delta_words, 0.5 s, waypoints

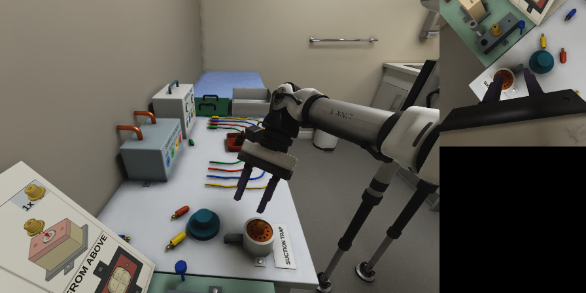R 62 321 303, -37 82 -43, -81 -7 58, 45. Camera 438, -1 52 85, 100 1 0

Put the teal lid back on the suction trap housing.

R left 89 down 23 away 22 tipaway 26 ccw 18 tipright 15 open 23
